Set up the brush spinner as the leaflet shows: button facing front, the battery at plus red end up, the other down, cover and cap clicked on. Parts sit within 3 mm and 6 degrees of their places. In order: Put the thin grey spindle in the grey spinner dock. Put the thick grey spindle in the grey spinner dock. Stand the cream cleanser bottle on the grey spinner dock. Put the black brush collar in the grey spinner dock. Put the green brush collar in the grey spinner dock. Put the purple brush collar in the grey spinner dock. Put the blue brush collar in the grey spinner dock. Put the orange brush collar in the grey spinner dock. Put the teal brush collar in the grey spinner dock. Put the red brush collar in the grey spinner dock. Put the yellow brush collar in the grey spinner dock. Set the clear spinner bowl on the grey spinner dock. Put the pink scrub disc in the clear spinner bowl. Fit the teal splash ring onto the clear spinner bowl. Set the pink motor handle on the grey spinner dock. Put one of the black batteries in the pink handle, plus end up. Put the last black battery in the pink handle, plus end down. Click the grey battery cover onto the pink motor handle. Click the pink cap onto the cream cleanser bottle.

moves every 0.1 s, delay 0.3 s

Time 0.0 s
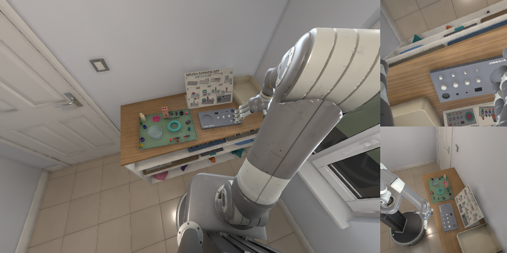C555 R593649367500600500401500512152t500408676i530590678m500590678r470590678e552527294

hold
Ri500503499r500503499
Ri500513494r500513494
Ri500520490r500520490
Ri500528482r500528482
Ri500522485r500522485
Ri500515489r500515489
Ri500508494r500508494
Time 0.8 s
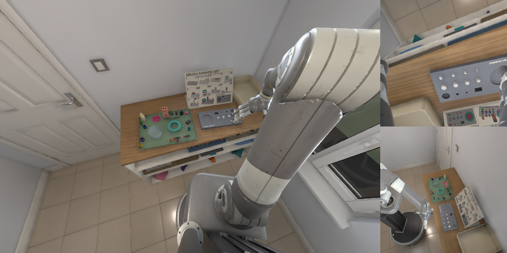C555 R593649367500600500401500512152t500408676i530609669m500590678r470609669e552527294

hold
hold
B501500504
B505500516
B510500531
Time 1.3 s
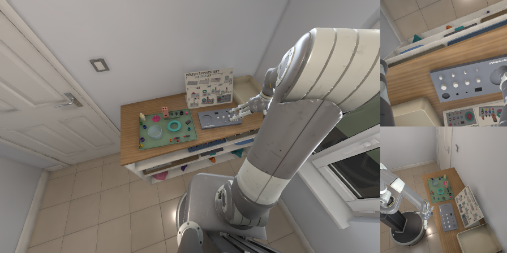C555 R593649367500600500401500512152t500407676i530624658m500590678r470624658e552527294

B514501545
R498500501 B517501557
B519501564
B520501567
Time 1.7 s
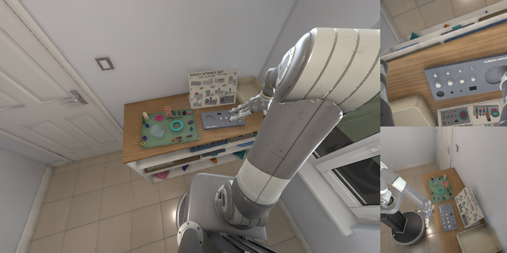C555 R593649367500600500401500512152t500407676i530624658m500590678r470624658e551527296

B521501568
B520501565
B518501558
R500500500 B514501548
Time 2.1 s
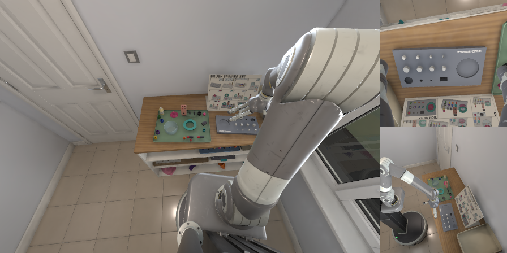C555 R593649367500600500401500512152t500407676i530624658m500590678r470624658e551526296

B510501534
R501500499 B506500518
hold
R502499499
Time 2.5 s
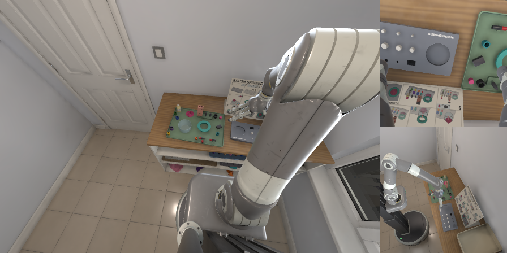C555 R593649367500600500401500512152t500407676i530624658m500590678r470624658e552527295

R501499499
hold
hold
hold
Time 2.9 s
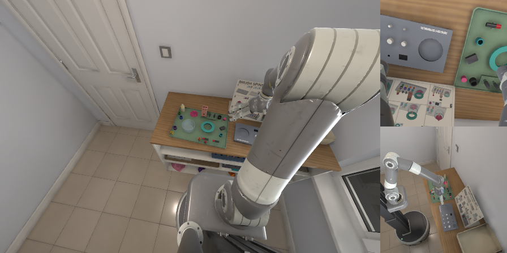C555 R593649367500600500401500512152t500407676i530624658m500590678r470624658e552527295

R499499500t500503500m500497500
R498498502500501500500t500512500m500489500
R497498503500502500500m500488500
R497500504500503500500t500510499m500489499
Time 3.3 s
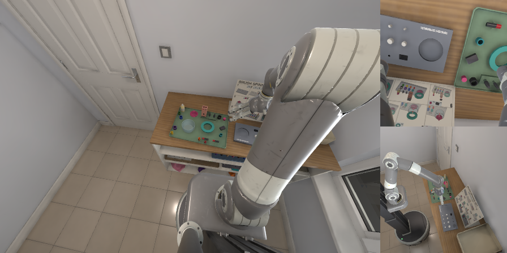C555 R593649367500600500401500512152t500407676i530624658m500590678r470624658e552527294

R496501505500504501500t500508499m500490499
R494502507500504501500t500507500m500489500
R493504508500505500500t500507500m500488500
R493505508500505500500t500507500m500488500
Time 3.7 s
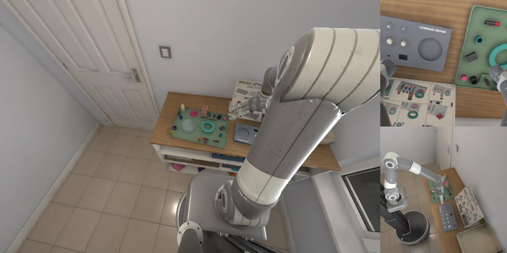C555 R592649368500600500401500516133t500420676i530624658m500576678r470624658e552527295

R492505509501506501500t500507500m500488500
R491506510501507501500t500508500m500488500
R490507511500507501500t500508499m500488500
R489508512500507501500t500509499m500488500
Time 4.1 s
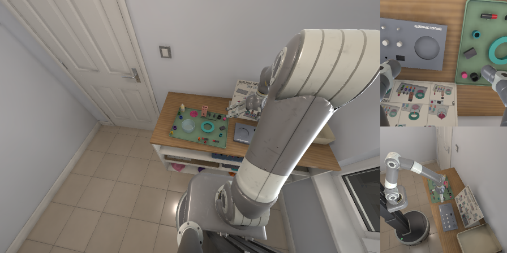C555 R589650372499600500403499524111t500428676i530624658m500562678r470624658e551528298

R489509513501508501500t500509500m500488500
R489509512501508501500t500509500m500488500
R488509512501508501500t500510500m500488500
R488509513501509501500t500510500m500488500
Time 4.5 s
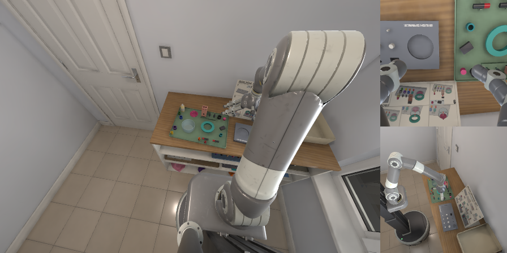C555 R584654377498600500406498535088t500437676i530624658m500548678r470624658e550530303

R489509513501509501500t500510500m500488500
R489510512501508501500t500512500m500488500
R489510512501508501500t500512500m500489500
R488510513501508501500t500512500m500495500
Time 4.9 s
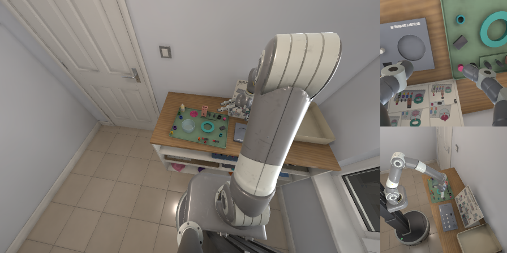C555 R579658383496600502412496547064t500447676i530624658m500535678r470624658e548533308

R488510513501508501500t500512500m500496500
R488510513501508501500t500512500
R489510512501508501500t500512500
R489510512501508501500t500505500
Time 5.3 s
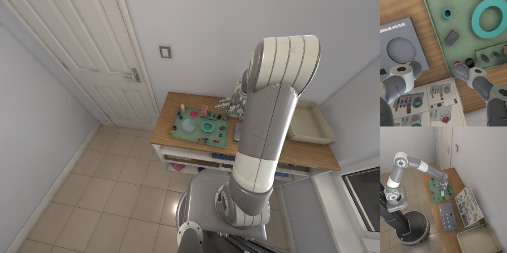C555 R573663389495600503419494558041t500459676i530624658m500524678r470624658e546536313

R489511512501508501500t500505499i500499500m500490497r500499500
R488510513501509501500t500503500i500501499m500499500r500501499
R489511513501509500500t500505499i500501499m500494498r500501499
R489511513502508500500t500512497i500499500m500487495r500499500
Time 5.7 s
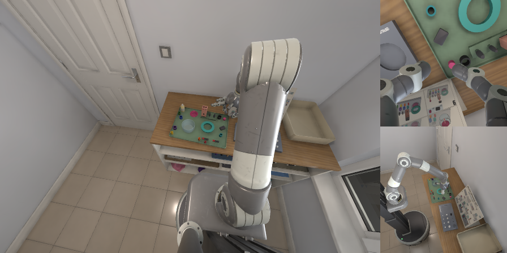C555 R567668395494600505428493569027t500470676i530623658m500521678r470623658e543540318

R488511512502508501500t500501500i500503497m500502500r500503497
R488510512501508501500t500501501i500505496m500507502r500505496e490509510
R489511512501508501500i500505496r500505496e489510510
R488511513501508501500i500505496r500505496
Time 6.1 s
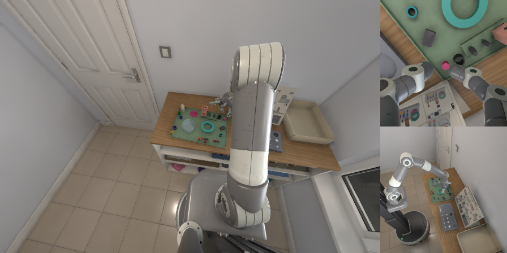C555 R563672400495600507437491577011t500477674i530619662m500512675r470619662e540543322

R488511513501508500500
R489512512502508500500r500501499
R488512513502509501500
R488512512501509501500i500502498r500502498
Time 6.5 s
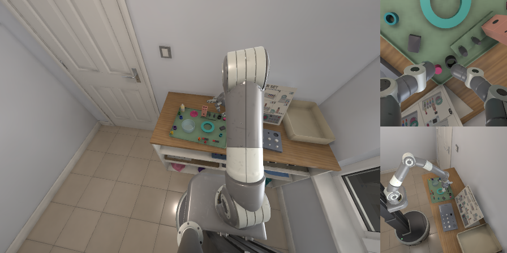C555 R558677406494600508448490585022t500476676i530624658m500521678r470624658e535548327

R489512512501508500500
R489512512501507500500
R489511511502507500500i500503497
R491510510502507500500r500503497
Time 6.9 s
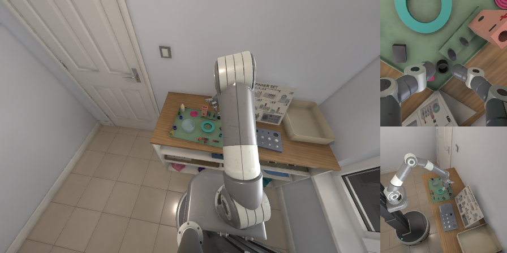C555 R553683411495599510460489591023t500476676i530623659m500522678r470623659e531553331

R492510509501506501500
R493509509501505500500
R494509507501505500500
R494508506501504500500
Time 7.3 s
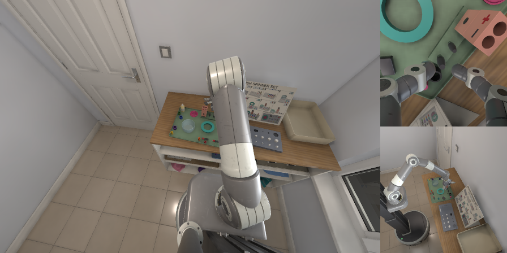C555 R548688416496599512470487595023t500476676i530623659m500522678r470623659e528558334

R495507505501503500500
R496506503
R498505502500501500500
R499504501
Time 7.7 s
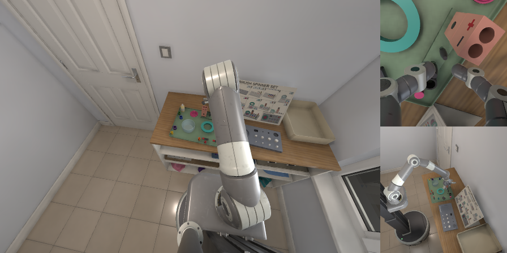C555 R545692420497599513477486596023t500476676i530622659m500522678r470622659e525562336

hold
hold
hold
R499503500
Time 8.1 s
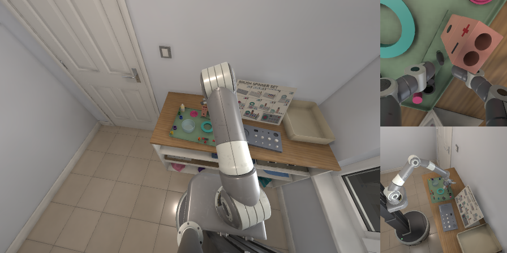C555 R544694420497599513478486597023t500476676i530622659m500522678r470622659e525563337

R499506499500501500500
R499509499
R498511499
R499511499501500501500
R500509500t500505500i500502498m500497500r500502498
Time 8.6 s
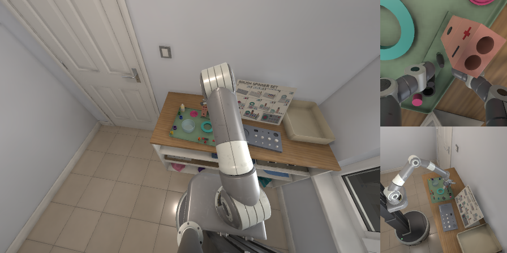C555 R544696420497599513479486597023t500476676i530622659m500522678r470622659e525564338

R501507500500500500500m500496500
R500505499t500505500m500496500
Rt500505500m500496500r500503497
R500500500t500505500m500496500
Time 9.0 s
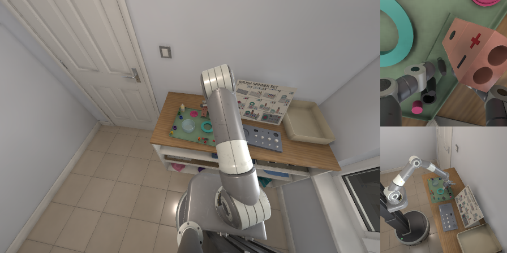C555 R543700420497599514479485597020t500477676i530622659m500521678r470622659e525566339

Rt500505500m500496500
Rt500501500m500499500
Rt500504498i500502498m500494497r500502498
Rt500507497i500498501m500488495r500499501
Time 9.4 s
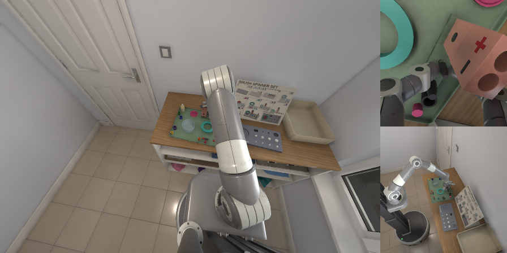C555 R543701420497599514479486597011t500483676i530621660m500517678r470621660e525567340

Rt500509496i500494505m500485494r500495504
R500494500i500492506r500492506
R500486500t500510496i500494504r500492506
R502476499i500495503r500492506
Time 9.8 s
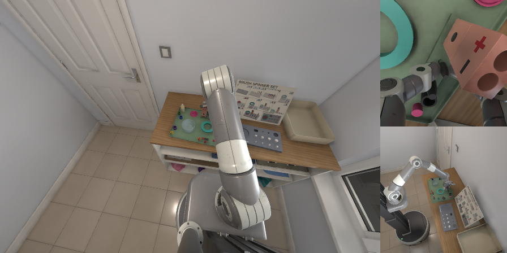C555 R544701420497599514479486597009t500484676i530618663m500515677r470619662e525567340

R505469497i500499501r500492505e498483488
R515464494i500502499r500495503
R525463490
R537469486500501500500r500496502
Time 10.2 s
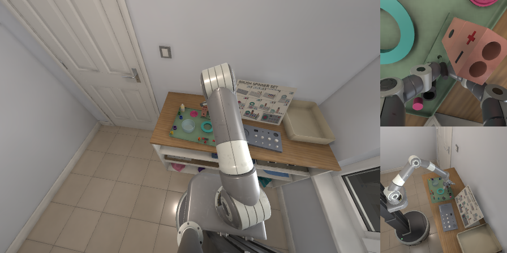C555 R545691419497599514479485597008t500484676i530605672m500515677r470609669e525561336

R544477483r500495503
R548485481
R549490480500500500500r500496502
R550495480501501500500e522493494
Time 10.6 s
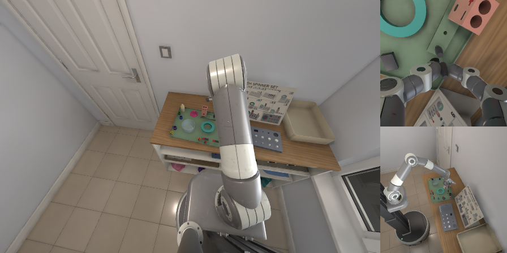C555 R557679415497599515480485597008t500484676i530608670m500515677r470605672e532551329

R551499480e522496497
R550502480i500499500r500498501
R551504480500501499500
R551506480r500497501
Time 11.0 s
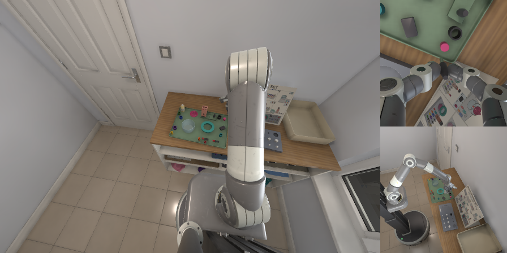C555 R579675406497599516481484597008t500484676i530608670m500515677r470600674e543547326

R549508480i500496502
R549510480i500494504
R550511481501501500500i500493504r500498501
R549513481e529510502
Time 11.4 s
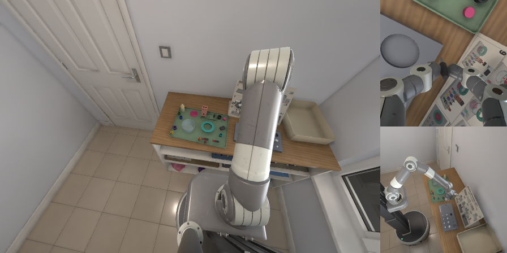C555 R602677397498599516481484597008t500484676i530607670m500515677r470597675e556547326

R548515481501501499500i500499500
R546517482i500499500
R543519483i500498501
R535520485
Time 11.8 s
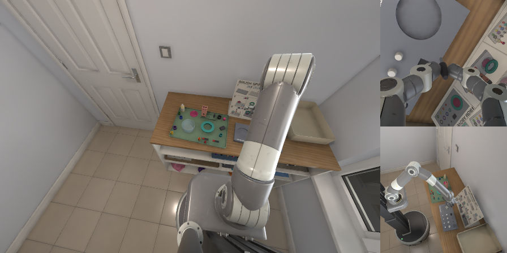C555 R624683389498599517482483597008t500484676i530600675m500515677r470595676e570552327

R525519489501501500500i500497501
R514516494
R506512498
R502506500500500499500i500498501
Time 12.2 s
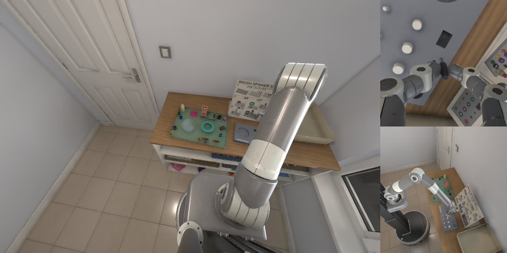C555 R641691382498598517483483597008t500484676i530598675m500515677r470595676e582559328

hold
hold
R500500499
hold
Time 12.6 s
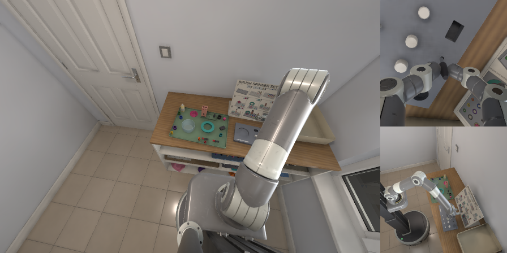C555 R644696381498598518483482597008t500484676i530596676m500515677r470595676e584561328

R500501501499500500500
R500501503498500499500
R500501504497500499500
R500501503497500499500
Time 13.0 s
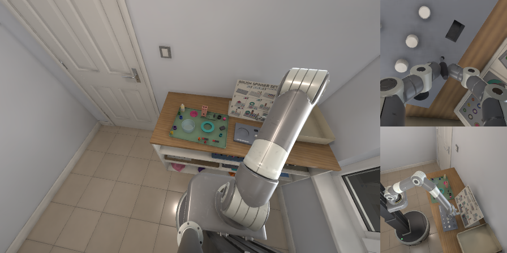C555 R644696381499599517483483597008t500484676i530595677m500515677r470595676e584561329

R500502501
R500502500
R500503500
R500504500
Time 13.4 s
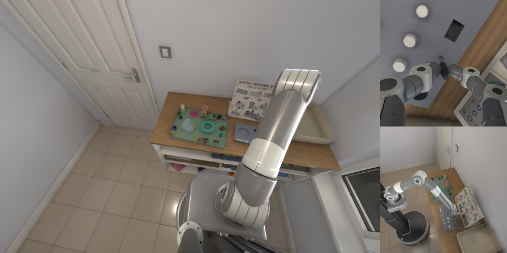C555 R644697382500599514483487598008t500484676i530595677m500515677r470595676e582563331

R500505500
R500505500
R500505500
R500505500
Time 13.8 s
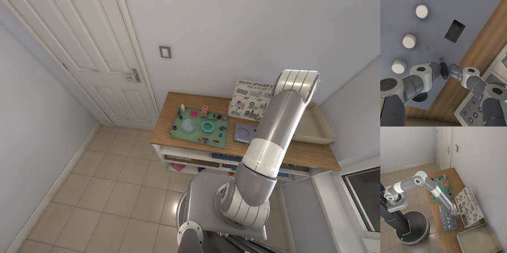C555 R644698382500599514483486598008t500484676i530595677m500515677r470595676e583564331

R500505500
R500505500
hold
hold
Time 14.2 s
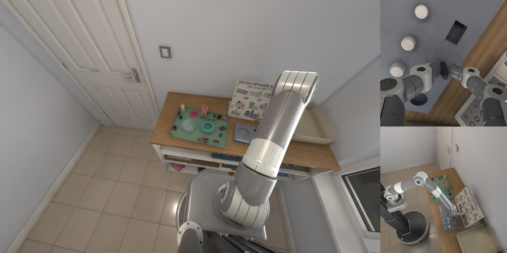C555 R644701382500599514483487598008t500484676i530595677m500515677r470595676e584565332

hold
Rt500507497m500490496
Rt500502499m500497499
Rt500499500m500501500
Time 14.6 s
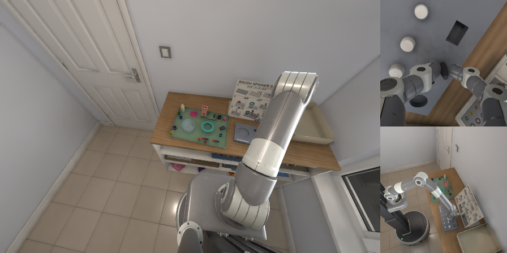C555 R644701382500599514483486598008t500484676i530595677m500515677r470595676e584566332

Rt500498500m500502500
Rt500497500m500503500
Rt500496500m500503500
hold
Rt500497500i500512493m500501500r500512493
Rt500498500i500519490m500501500r500517491
Rt500498500i500524485r500521487
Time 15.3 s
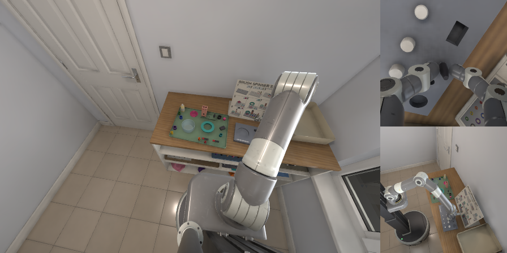C555 R644701382500599514483486598015t500480676i530595677m500519678r470595676e584566332

Ri500517488r500516489
Ri500511491r500513490
Rr500509493
Rr500506495
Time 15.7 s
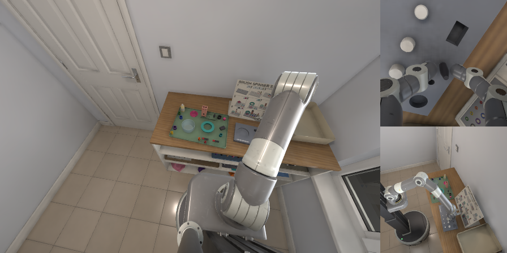C555 R644701382500599514483486598019t500478676i530616665m500520678r470613667e584566332

R500499500i500504496
R500494500i500502498
R500488500t500496500i500502498m500504500e494495500
R500481500i500504496
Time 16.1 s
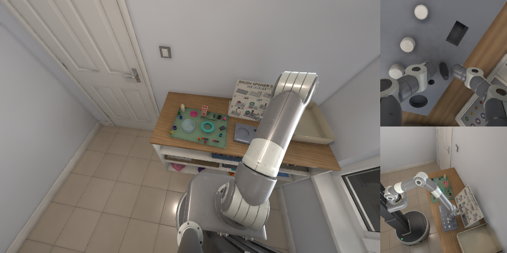C555 R644701382500599514483486598020t500477676i530623659m500520678r470624658e584566332

R499477500t500497500
R491478503
R483481507499499500500i500504496
R472485511498498500500i500503497
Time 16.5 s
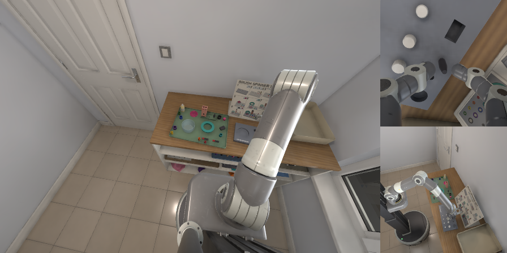C555 R644694382500599514483486598026t500474676i530622659m500523678r470624657e581561331

R464486515498498500500
R457488517499498501500
R454490518499498501500
R453492519498497500500i500503497e468495504
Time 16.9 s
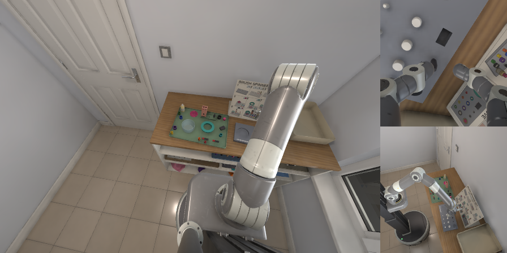C555 R635687386500599513481488597027t500474676i530622660m500524678r470624657e572556330

R452494519498497500500
R452496519498497500500
R453496519i500503497
R453497519499498501500
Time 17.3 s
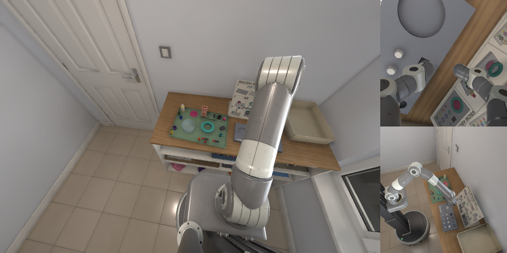C555 R611683395499599511477490597027t500474676i530620661m500524678r470624657e559553331

R452499519499497500500
R452501519499497500500i500503497e472505505
R452503519498497500500
R452505519498497500500i500503497
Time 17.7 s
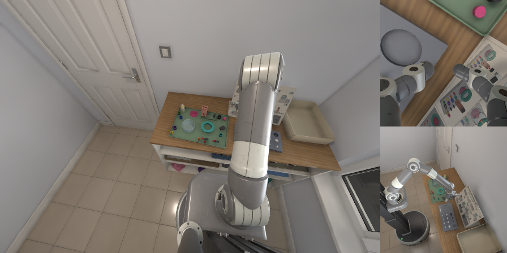C555 R593681402499600509474491596027t500474676i530619662m500524678r470624657e547552332

R454507519499497500500i500503497
R456510518i500503497
R459514516499498501500
R468517513i500505496
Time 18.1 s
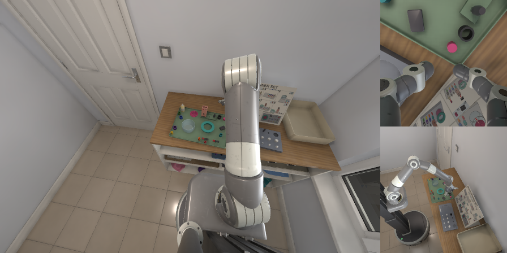C555 R571683410499600506469494595027t500474676i530617663m500524678r470624657e536556334

R478518509500498500500i500506495
R488515504
R495512502i500505496
R499507501i500505496
